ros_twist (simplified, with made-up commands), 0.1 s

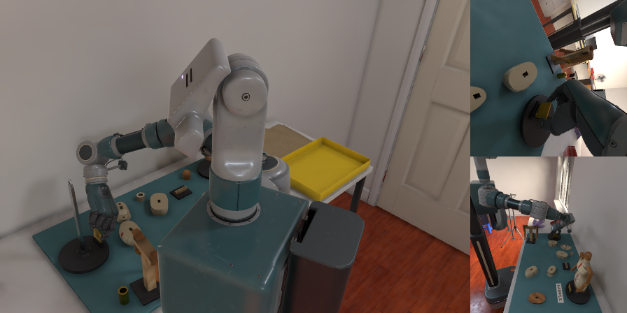R 544 -197 72, 17 40 -90, -95 30 -5, 21, tips 15 22 124, 15 71 125, 6 45 63, -10 43 56, -22 42 51. Base. Camera -131 436 891, 33 -78 -54, -90 -42 5

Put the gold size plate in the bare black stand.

twist: {linear: {x: 0.005, y: -0.008, z: -0.003}, angular: {x: 0.19, y: -0.26, z: 0.00}}
gripper: {position: 0.006}
thumb: {thumb_x: 0.000, thumb_y: 0.000, thumb_z: 0.000}
index: {index_x: 0.000, index_y: 0.000, index_z: 0.000}
middle: {middle_x: 0.000, middle_y: 0.000, middle_z: 0.000}
ring: {ring_x: 0.000, ring_y: 0.000, ring_z: 0.000}
little: {little_x: 0.000, little_y: 0.000, little_z: 0.000}
cmd_vel: {linear: {x: 0.000, y: 0.000}, angular: {z: 0.00}}
